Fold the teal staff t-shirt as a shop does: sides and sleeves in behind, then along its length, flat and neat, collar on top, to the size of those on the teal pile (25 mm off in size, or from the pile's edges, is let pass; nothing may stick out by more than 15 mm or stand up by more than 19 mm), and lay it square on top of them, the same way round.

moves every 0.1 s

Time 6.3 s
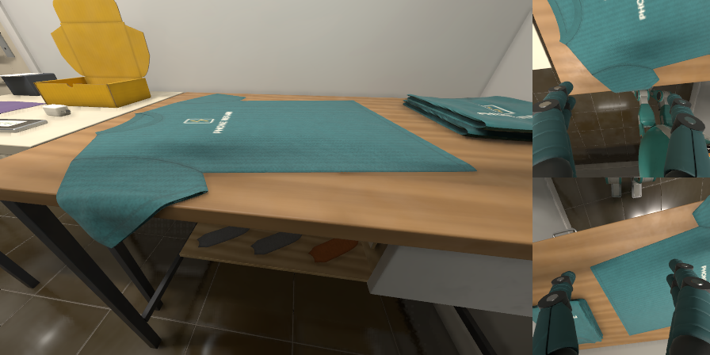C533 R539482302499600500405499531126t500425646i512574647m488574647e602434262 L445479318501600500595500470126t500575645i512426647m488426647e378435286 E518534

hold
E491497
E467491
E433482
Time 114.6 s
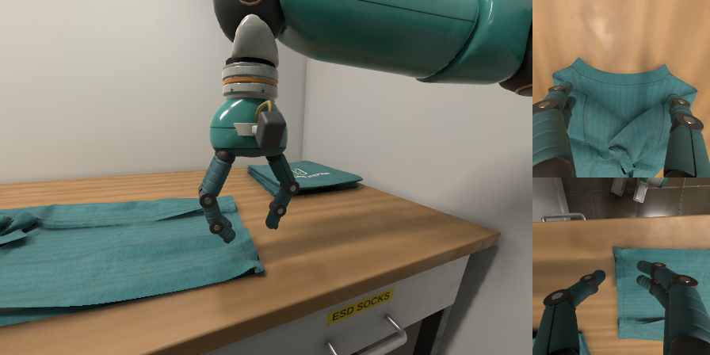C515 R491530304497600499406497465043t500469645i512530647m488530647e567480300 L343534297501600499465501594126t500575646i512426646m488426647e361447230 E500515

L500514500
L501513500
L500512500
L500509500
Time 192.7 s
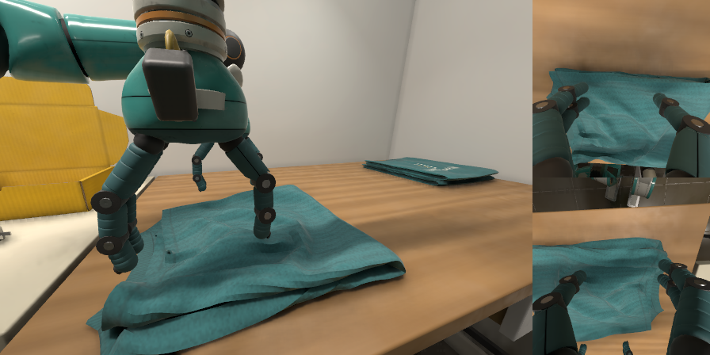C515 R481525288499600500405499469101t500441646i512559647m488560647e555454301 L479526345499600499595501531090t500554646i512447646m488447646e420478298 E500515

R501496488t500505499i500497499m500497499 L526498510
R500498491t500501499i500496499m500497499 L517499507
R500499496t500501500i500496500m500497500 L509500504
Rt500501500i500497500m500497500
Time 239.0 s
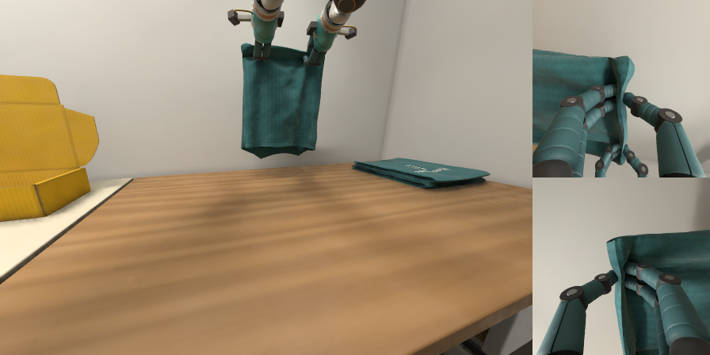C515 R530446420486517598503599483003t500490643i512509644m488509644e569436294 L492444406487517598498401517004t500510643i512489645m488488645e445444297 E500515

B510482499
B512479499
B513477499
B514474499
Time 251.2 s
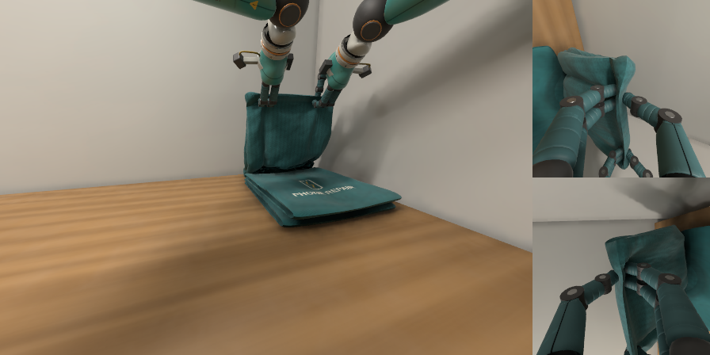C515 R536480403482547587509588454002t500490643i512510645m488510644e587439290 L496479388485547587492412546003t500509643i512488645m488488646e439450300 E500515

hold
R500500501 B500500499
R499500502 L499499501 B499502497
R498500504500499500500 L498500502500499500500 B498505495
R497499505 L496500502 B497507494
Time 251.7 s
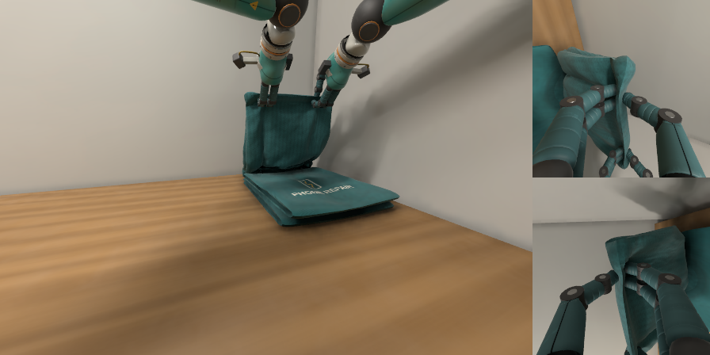C515 R535480404481547586509588454002t500490643i512510645m488510644e586439291 L495479389485547587492412546003t500509643i512488645m488488646e440450300 E500515

R495499505500498499500 L496500503500498499500 B497509492
R495500507500498499500 L496499504 B496510489
R496501509500498500500 L497500504500498500500 B495512488
R495500508500497500500 L496500505500497500500 B495513487
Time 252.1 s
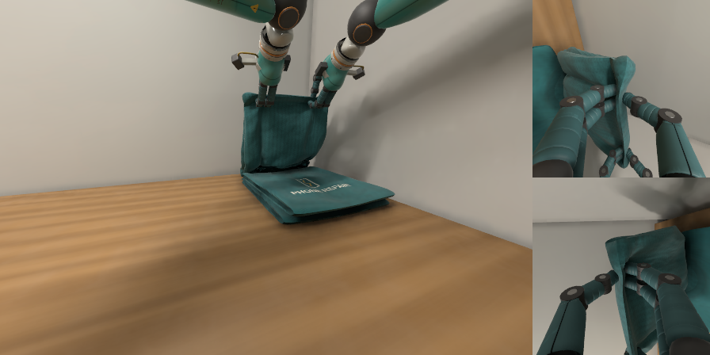C515 R533481407479547586511588454002t500490643i512510645m488510644e583440293 L494479391482547586490412546003t500509643i512488645m488488646e441451300 E500515

R493499508500497500500 L495499505500497500500 B495514486
R493499510500497500500 L494499505501497500500 B494514486
R493500510500497500500 L495500505501497500500 B494514486
R494499509500497500500 L495500505500497500500 B495514486
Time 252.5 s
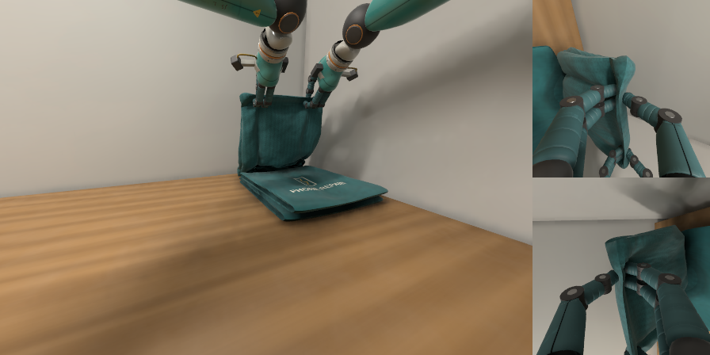C515 R530480411475547585513588455002t500490643i512510645m488510644e579443296 L491479393478547586488411545003t500509643i512488645m488488646e443451300 E500515

R494500508500497500500 L496500505500497500500 B495513486
R494500509 L496500505500498500500 B495512487
R495500507500498500500 L496500504500498500500 B495511489
R496500506501498500500 L497499503500498500500 B496510490
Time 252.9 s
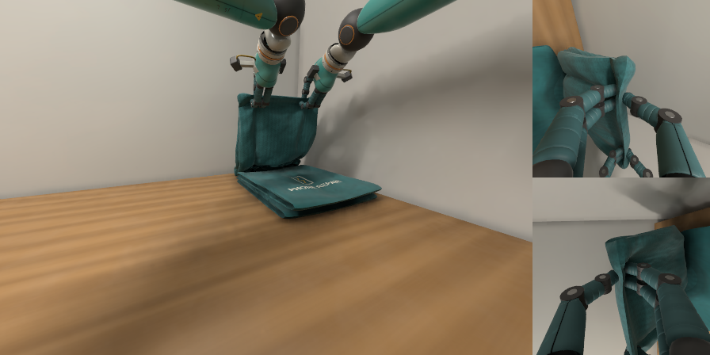C515 R527480414472547584515588455002t500490643i512510645m488510644e575447298 L489479395475547585487412545003t500509643i512488645m488488646e445452300 E500515

R496500505501498500500 L497500502500498500500 B497508492
R497500504 L498500502 B498506494
R499500503 B499504496
hold
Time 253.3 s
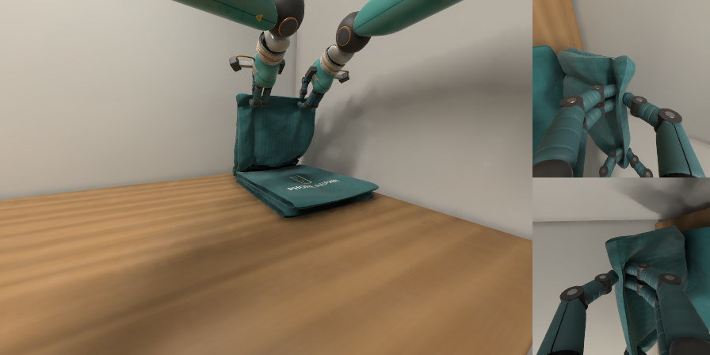C515 R526480416471547584516588456002t500490643i512510645m488510644e573449298 L489479396474547584486412545003t500509643i512488645m488488646e445452300 E500515

hold
hold
hold
hold
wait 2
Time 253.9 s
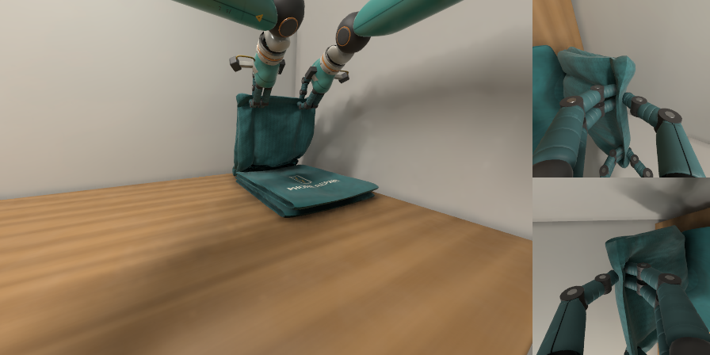C515 R526480416471547584516588456002t500490643i512510645m488510644e573449298 L489479395474547584486412545003t500509643i512488645m488488646e445452300 E500515

hold
R501500499 L500500499
R501500498499500500500 L501500498499500500500
R502501495498500499500 L502500496498500499500
R504501493497500499500 L504501493497500499500
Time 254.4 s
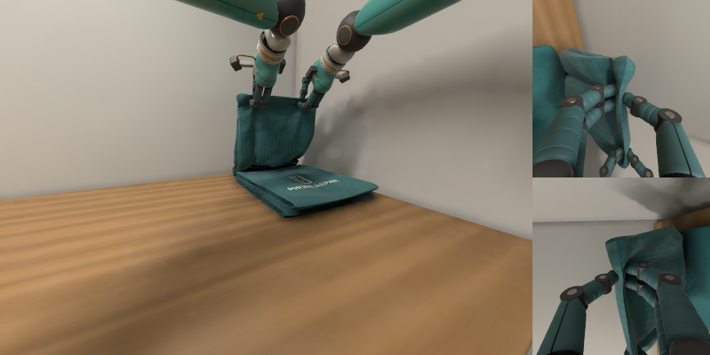C515 R527481415472548583516588455002t500490643i512510645m488510644e574448298 L489479395474548584486412546003t500509643i512488645m488488646e445452300 E500515

R505502492496501498500 L505502491496500498500
R506503490495501498500 L506502490495501498500
R505503489494501498500 L505503489494500498500
R506503489494501498500 L505504489494500498500
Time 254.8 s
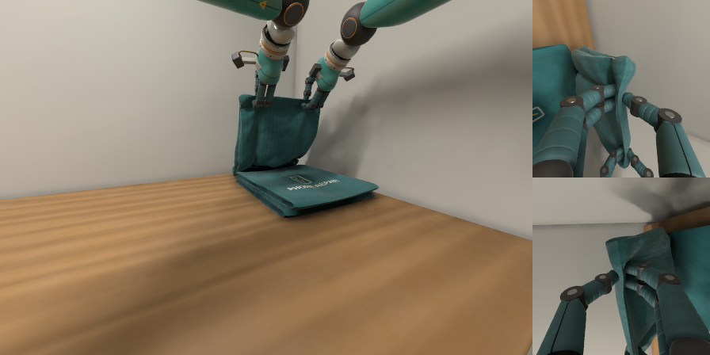C515 R529482411474555580518584448002t500490643i512510645m488510645e576446296 L491480390476555580484416552003t500509643i512488645m488488646e445451299 E500515

R506504488495500498500 L506505488495500499500
R506506488495500499500 L506505488495500499500
R507507489495501499500 L507506489495501498500
R506508489496501498500 L506507489496501498500
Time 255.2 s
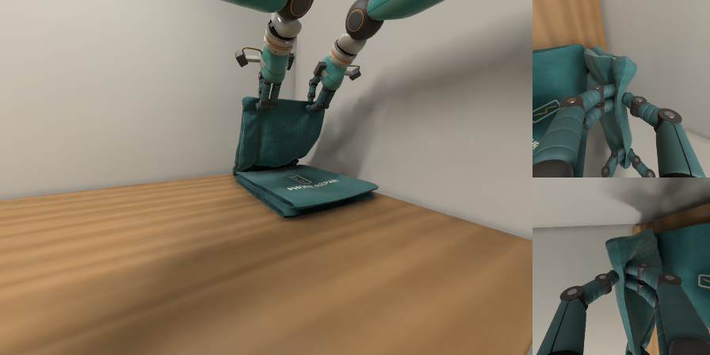C515 R532484406476561576519579442002t500490643i512510645m488510645e580444295 L494483385478561576483421559003t500509643i512488645m488488646e445451299 E500515

R506508490496501498500t500523487 L505509489496500499500
R506508490496501499500 L505509490496500499500
R506509490496500499500 L505509490496500499500
R506510490496500499500 L505509490497500499500
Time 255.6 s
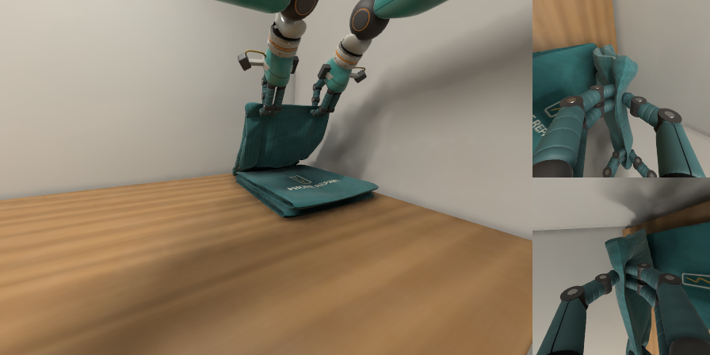C515 R534488401478565572520576438002t500491643i512510645m488510645e583443293 L497487381479566572481425563003t500508643i512488645m488488646e445452300 E500515

R505511490497501499500e506497496 L506510489497500499500
R505511490497501499500e504495497 L505510490496500499500
R505509490497501499500 L505510490496500499500
R506509490496500499500 L506510490497500499500
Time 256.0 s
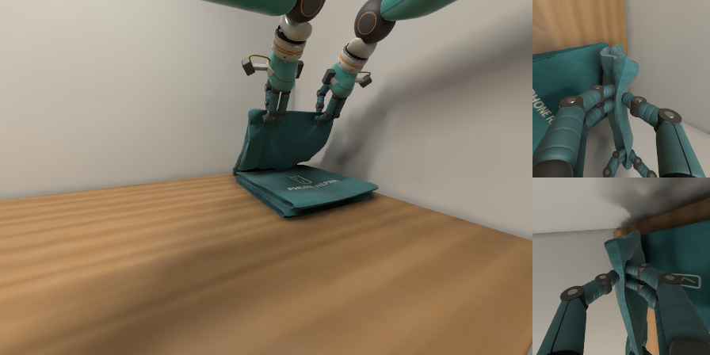C515 R537493396480569569520572434002t500491643i512510645m488510645e586441291 L499491376480570569481428567003t500508643i512488645m488488646e445453300 E500515

R506510490496500499500 L506510490497500499500
R505510490497500499500 L505509490497500499500
R505510490497501499500 L504509490497500499500
R505509490497501499500 L505509490497500499500
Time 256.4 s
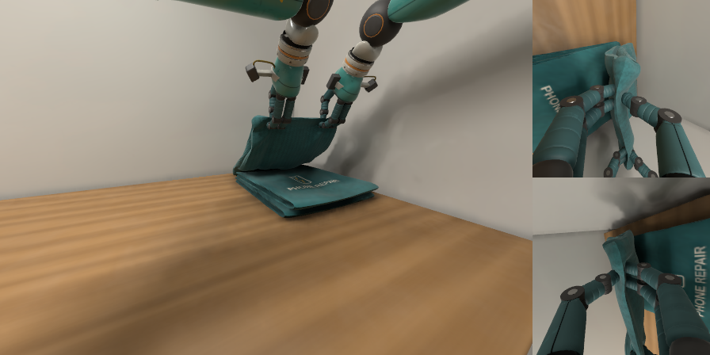C515 R539497392481573566521569430002t500491643i512510645m488510645e589441290 L501496372481573566480432570003t500508643i512488646m488488646e445455300 E500515

R506509491497500499500 L505509490497500499500
R506509491497500499500 L505509490497500499500
R505510491497500499500i500482491m500481491 L505509491497500499500
R504509491497500499500 L504509491497500499500
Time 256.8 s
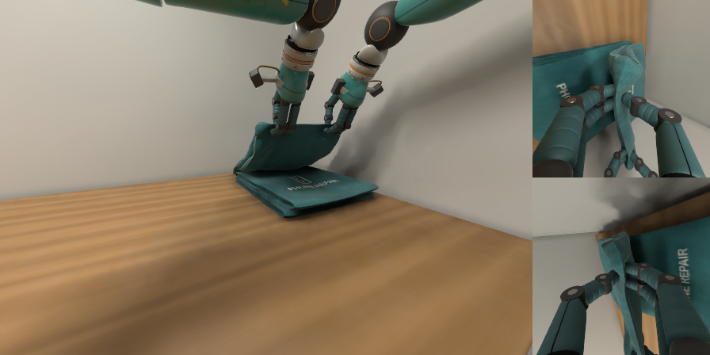C515 R541501388482576563522565427002t500491643i512510645m488510645e591442289 L504500368482576562479435573003t500508642i512488646m488488646e446457300 E500515

R504508492 L504508492497500499500
R504507493498500499500 L504507493
R504506495498500499500 L503506494499500500500
R502506496 L502505495499500500500
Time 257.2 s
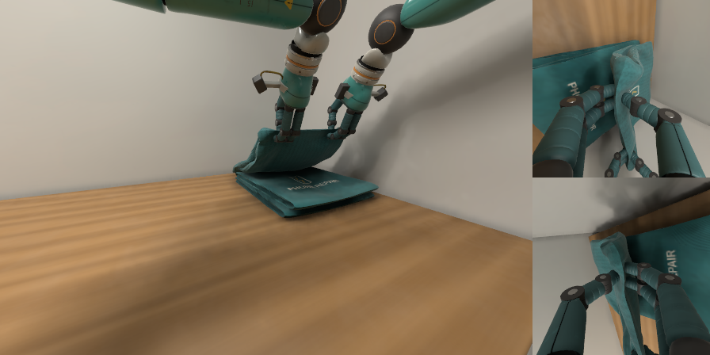C515 R543505385483578560522563425002t500491643i512510645m488510645e593442288 L505503365482578560478437575003t500508642i512488646m488488646e446458300 E500515

R502504497499500500500 L502504497499500499500
L501502498499500499500
hold
R500500500
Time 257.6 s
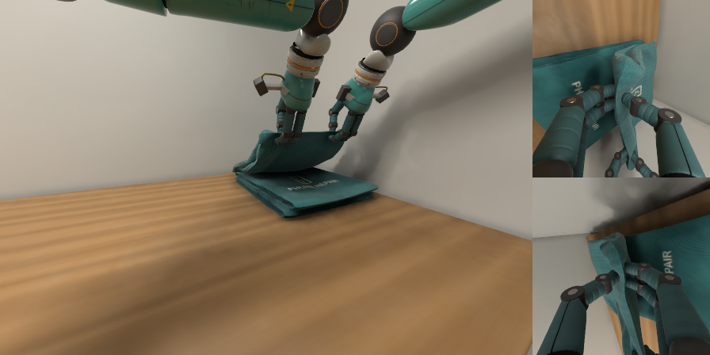C515 R543506384483578560522562425002t500491643i512510645m488510645e594442288 L506504364483579559478438576003t500508642i512488646m488488646e447459300 E500515

hold
hold
hold
L500500500
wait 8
R501501499 L500501499
R502503498499500500500 L501503498
R503505496 L502505496499500500500
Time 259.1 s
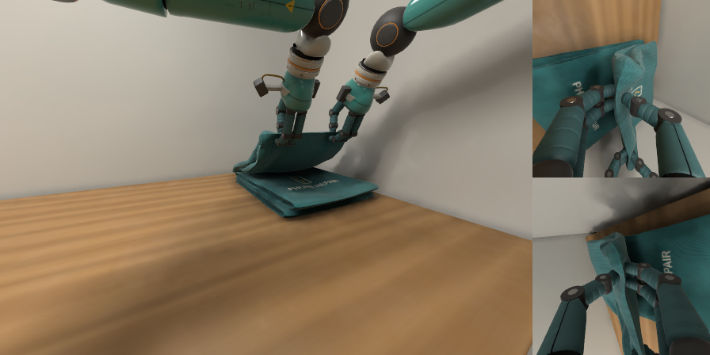C515 R544506384483579559523562425002t500491643i512510645m488510645e594443288 L506505363483579559478438576003t500508642i512488646m488488646e447459300 E500515

R503507494499500499500 L503507494498500500500
R504510493498500499500 L504509492498500499500
R504511492e502498498 L504510492498500499500
R504511491498501500500e503499498 L504510492
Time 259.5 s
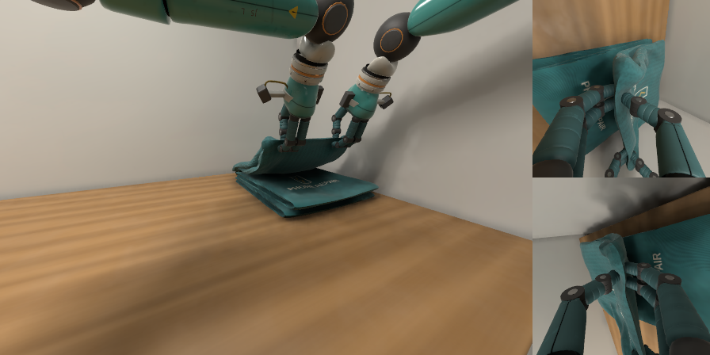C515 R545510381484580558523560423002t500491643i512510645m488510645e595442287 L508508360484581557477441577003t500508642i512488646m488488646e447461301 E500515

R504510491498500499500e504501498 L504511491498500500500
R505510492498500499500e503500498 L505510491498500499500
R505512491e504501498 L505512491498500499500
R504511492498500500500 L505512491498500499500
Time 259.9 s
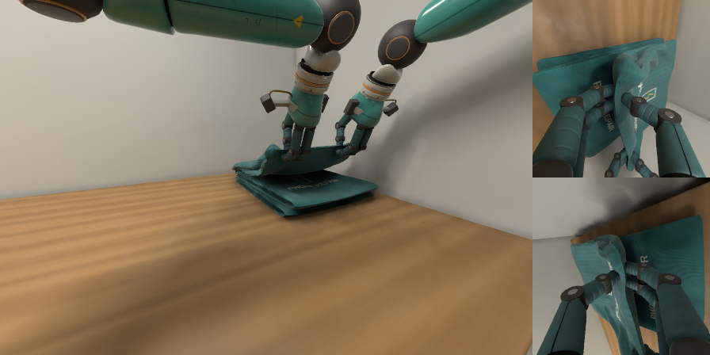C515 R547515377485582555523557422002t500491643i512510645m488510645e597443286 L510514357484582555477443579003t500508642i512488646m488488646e448463301 E500515

R504510492498500500500 L505510491498500500500
R505513491498500499500 L504512491498500500500
R505511491498500499500 L504511491498500499500
R504511491 L505511491
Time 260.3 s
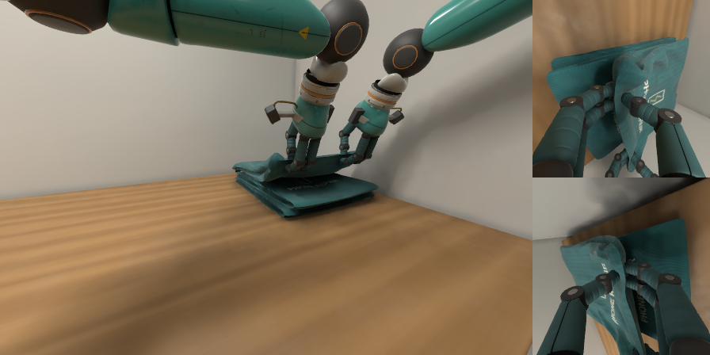C515 R549520373485584553524555420002t500491643i512510645m488510645e599444285 L512519353485584552476445580003t500508642i512487646m488488646e449466301 E500515

R505511492499500500500 L505510491499500499500
R505511492498500499500 L504510491498500500500
R504510492 L504510492
R503508493499500500500 L503509494499500499500
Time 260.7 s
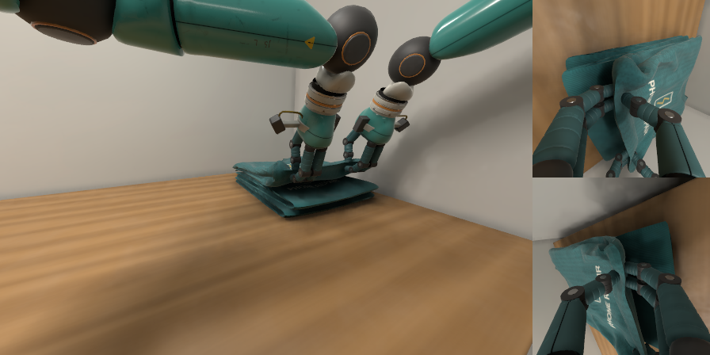C515 R551525369486585551524553419002t500491643i512510645m488510645e601445284 L514523349485585551476447581003t500508642i512487646m488488646e450468300 E500515

R503508494499500500500 L503507494499500499500
R503506496 L503506495i500521490
R502505496499500500500 L502505496
R501503497 L501503497
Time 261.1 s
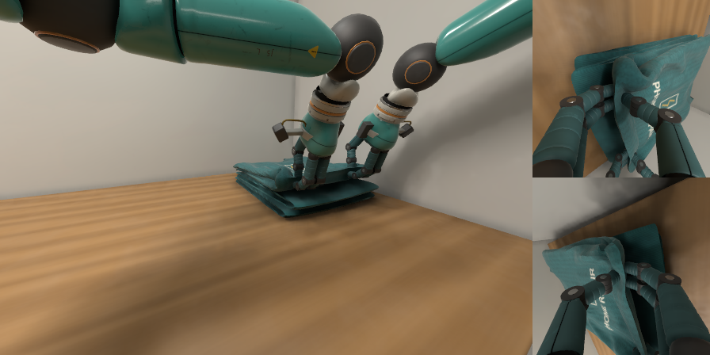C515 R552527367486585550524552418002t500491643i512510645m488510645e602446284 L515526347485585550476448582003t500508642i512487646m488488646e451470300 E500515

R501502498 L501502498499500500500
hold
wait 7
L500500499
hold
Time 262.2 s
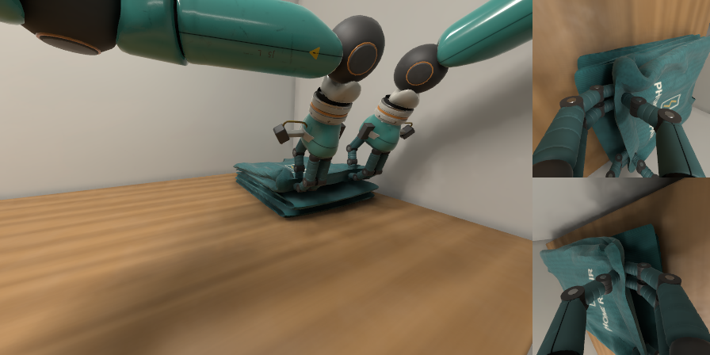C515 R552528367486585550524552418002t500491643i512510645m488510645e603446283 L515527346485586549476448582003t500508642i512487646m488488646e451470300 E500515

R500500499 L501500498
L502500497
R501500499 L502500496
R501500498 L502500496
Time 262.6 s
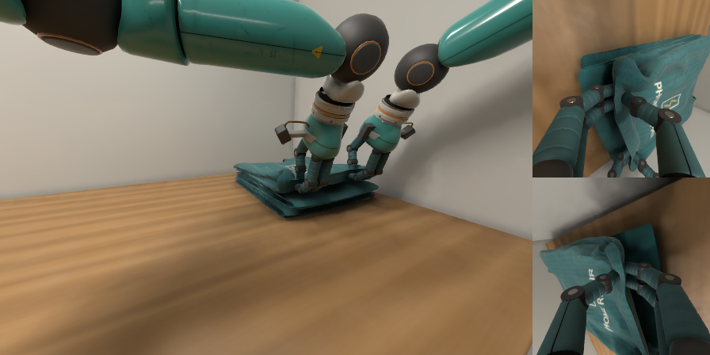C515 R552528366486585550524552418002t500491643i512510645m488510645e603446283 L516527345485586549476448582003t500508642i512487646m488488646e451471300 E500515

R501501498 L502500496
R501501498 L502500496
R501501498 L501500496
L501501496
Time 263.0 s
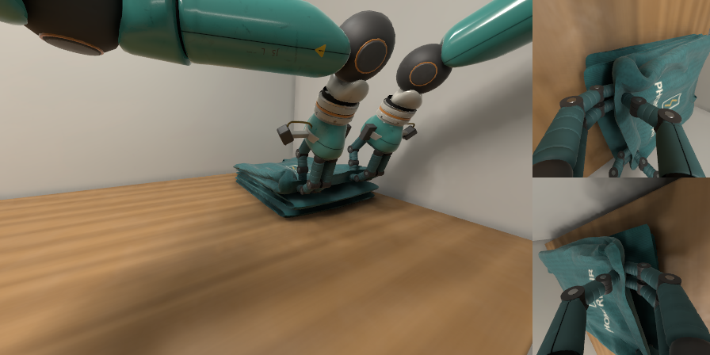C515 R553528365486585550524552418002t500491643i512510645m488510645e603446283 L517527344485586549476448582003t500508642i512487646m488488646e452471300 E500515

R501501498 L501501496
R501502498 L502502496
R501502498 L502502496
R501503499 L501503496
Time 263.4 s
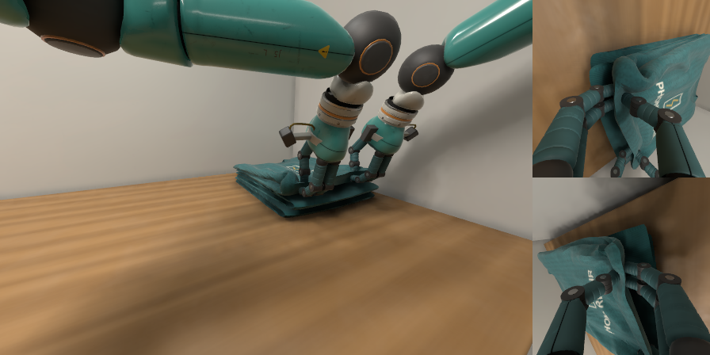C515 R553529364486585550524552418002t500491643i512510645m488510645e604446282 L517528342485586549476448582003t500508642i512487646m488488646e452471300 E500515

R501503499 L501503496
R501503499 L501503497
R501502499 L500502498
R501502500
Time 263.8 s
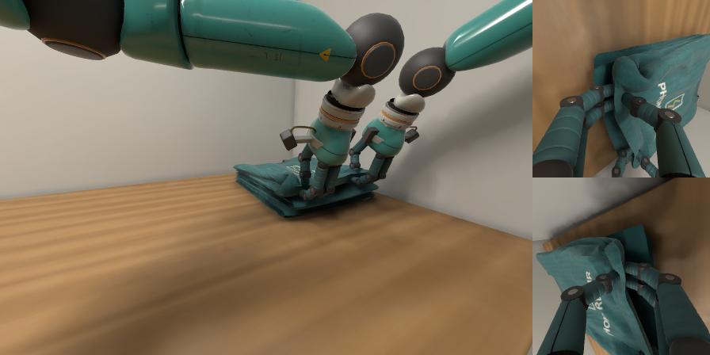C515 R553530364486585550524552418002t500491643i512510645m488511645e604447282 L518529341485586550476448582003t500508642i512487646m488488646e452472300 E500515

R501501500 L500501499
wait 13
Rm500481491 Lt500479488i500521490
R500500500t500514493i500488495m500488495 L500499499t500487494i500514494m500514494
R501499500t500500499i500500499m500499499 Lt500501500i500503498m500502498
